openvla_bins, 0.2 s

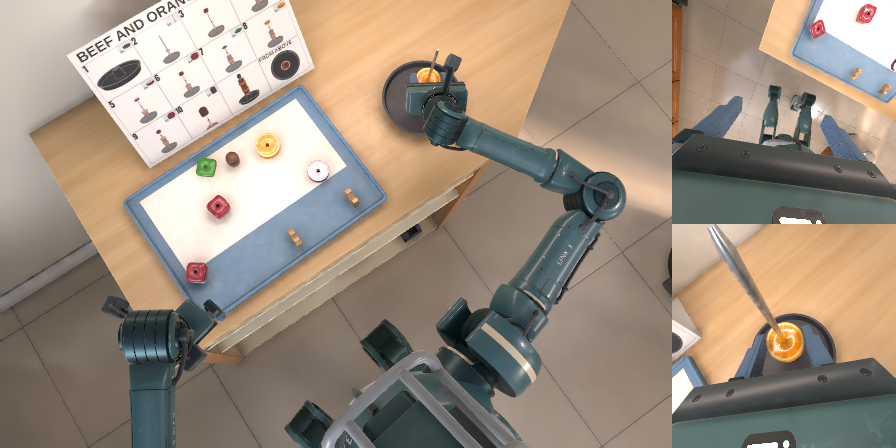R 187 -292 1297, -2 -56 83, 100 -2 0, 49. L -221 180 971, 0 23 97, 69 -71 17, 110. Base. Camera 2153, 0 -23 -97

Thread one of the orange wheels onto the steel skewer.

128 129 130 128 128 128 107 128 128 128 128 128 128 255 128 128 128
